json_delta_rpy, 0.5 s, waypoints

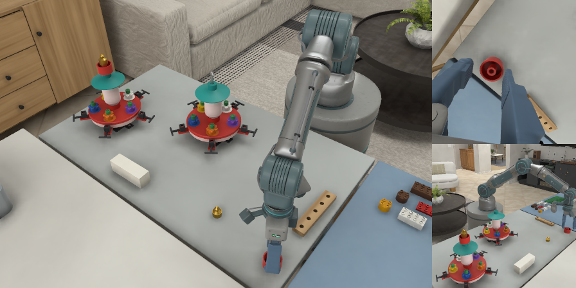R 710 197 793, 1 0 -100, -86 -51 -1, 58. Base. Camera 1216 465 1640, -56 -49 -67, -64 77 -3

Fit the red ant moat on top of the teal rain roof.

{"arm": {"position": {"x": 1.9, "y": 1.7, "z": -25.2}, "rotation": {"roll": -0.1, "pitch": 0.2, "yaw": 0.0}, "grip": 0.20}, "base": {"forward": 0.1, "left": 0.1, "turn_left": 0.0}}
